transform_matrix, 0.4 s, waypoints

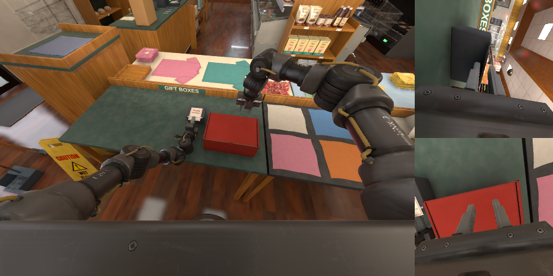R 679 -201 1005, 29 -5 -96, -18 -98 0, 35. L 728 86 875, 99 -13 -7, 7 -1 100, 17. Base. Head 0 54. Camera 123 0 1521, 58 0 -81, 0 -100 0
right matrix: 0.940 -0.177 0.290 0.679 -0.170 -0.984 -0.050 -0.201 0.294 -0.003 -0.956 1.005; gripper: 0.035
left matrix: 0.135 0.069 0.988 0.728 0.991 -0.010 -0.135 0.086 0.000 0.998 -0.069 0.875; gripper: 0.017
base: 0.000 0.000 0.000
head: -0.001 0.950

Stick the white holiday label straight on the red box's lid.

left matrix: 0.135 0.069 0.988 0.728 0.991 -0.010 -0.134 0.086 0.001 0.998 -0.070 0.875; gripper: 0.010
head: -0.002 0.949
